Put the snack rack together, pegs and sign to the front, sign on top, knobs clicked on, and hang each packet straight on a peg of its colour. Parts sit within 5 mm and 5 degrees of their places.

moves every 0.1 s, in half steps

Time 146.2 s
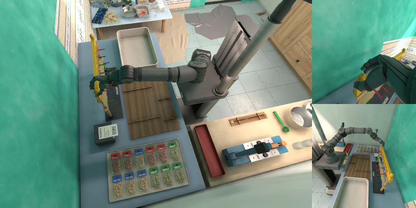C564 R433661348450576460431493572036t512515605i517563606m504563605e553639363

hold
R499506502
hold
Rt501505500i500494500m500496500
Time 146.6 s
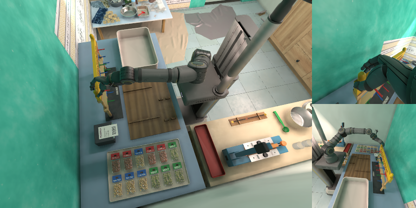C564 R433662348450577460431493573036t512515605i517563606m504563605e553639363

Rt501506500i500493500m500495500
Rt500506500i500492500m500495500
Rt500506500i500492500m500495500
Rt500506500i500492500m500495500
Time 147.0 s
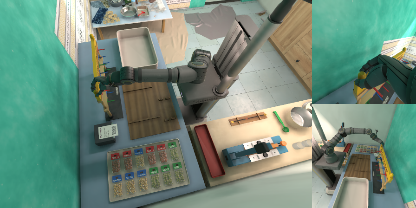C564 R433662348450577460431493573020t513522605i517553606m504557606e553639363

Rt500505500i500492500m500495500
Rt500501500i500497499m500494500
Rm500494500
Rt501509498i500492498m500499499
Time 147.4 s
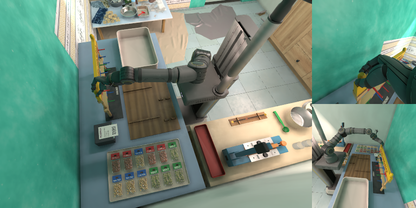C564 R433662348450577460431493573017t513522605i518550606m504552606e553639363

Rt501516496i500489497m500499498
Rt501517495m500498498
Rt501514496m500496498
Rt502514496m500495498
Ri498491497
hold
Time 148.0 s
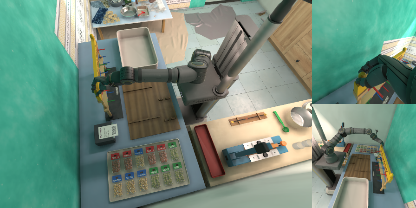C564 R433662348450577460431493573012t512525605i518547606m503554605e553639363

Rt502514495
Rt502515495
Rm500494498
R501496503499500502500i500492497
R501494503
R502490501
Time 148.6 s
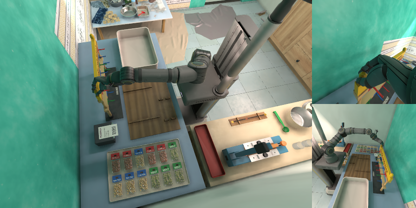C564 R433662348450576460432493573011t512526604i518546606m503554605e553639363

R500488500501500503500
Rt503516494i499491496m501492497
hold
R502496501500500500500
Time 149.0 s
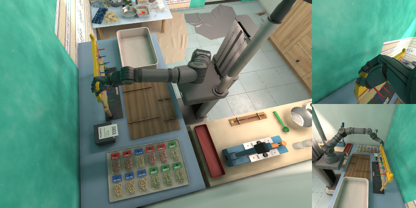C564 R433661348449576460432492573011t512526604i518546605m503554605e553639363

hold
hold
Rt500503500i499497499m500501501
Rt500499501i500499500m500503501
Ri500498500m500502501
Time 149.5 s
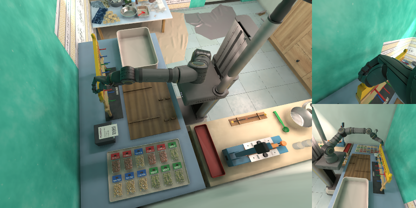C564 R433660348449576460432492573000t513534602i517543604m504550604e553639363

R499498504t500499501i500499500m500502501
R499494502t500493501i500507501m500506501
R499488502t500485502i501517501m500511501
R499478502t499483502i500520501m500512501
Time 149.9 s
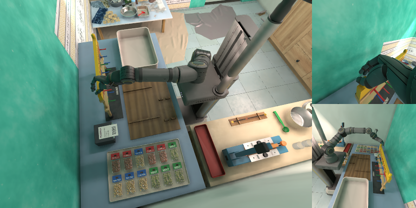C564 R433659348449576460432492573019t513524604i518553605m504558605e553639363

R501472503503494499500
R499470504507486497500
R499476504515476496500
R499484504522466493500
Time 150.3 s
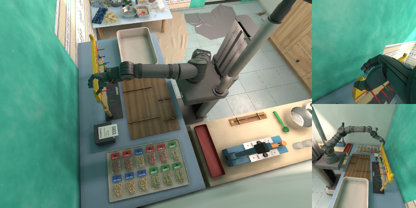C564 R434655348453579460426490566035t512516605i518563606m504564606e553636365

R499490504527458492500
R502494504531452490500
R502494504531450490500
R502494504531448490500
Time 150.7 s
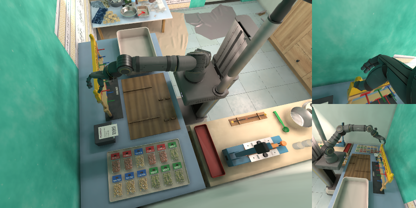C564 R434655348468587464411485543036t512515605i518564606m504564606e550631371

R501496503531448490500
R501496503531448490500
R502496501531448490500
R503496502532448488500
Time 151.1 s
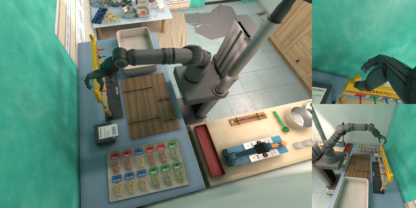C564 R435655349482595473402485513036t512515605i518564606m504564606e546628377

R503496502531450490500
R503496502531452490500
R502498501526456491500
R502498501520466492500
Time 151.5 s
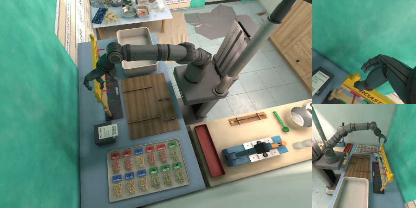C564 R436654349493599486402491485036t512515605i518564606m504564606e539629381

R501500503513478495500
hold
hold
R499498502500498500500
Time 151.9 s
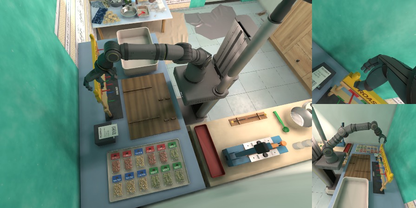C564 R436654349495599490403493477036t512515605i518564606m504564606e536630383

hold
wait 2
R492506497
R486512495
R481524492
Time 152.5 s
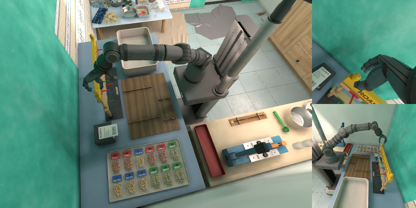C564 R435656349495599490403493477036t512515605i518564606m504564606e535631383

R483530493
R489532495
R494532498
R499524502e509502487
